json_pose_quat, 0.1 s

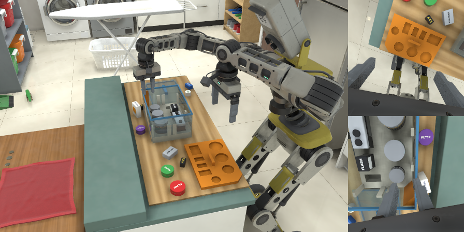R 525 -301 167, -1 1 -100, 100 5 -1, 30. L 387 117 283, 0 0 -100, 0 -100 0, 110. Base. Camera 864 890 871, -30 -77 -56, -93 37 -2
{"right": {"position": [0.525, -0.301, 0.167], "rotation": [0.004, -0.688, -0.725, 0.000], "gripper": 0.030}, "left": {"position": [0.387, 0.117, 0.283], "rotation": [0.000, 1.000, 0.000, 0.001], "gripper": 0.110}, "base": [0.000, 0.000, 0.000]}

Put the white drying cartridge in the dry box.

{"right": {"position": [0.552, -0.341, 0.177], "rotation": [-0.001, -0.664, -0.748, 0.001]}}
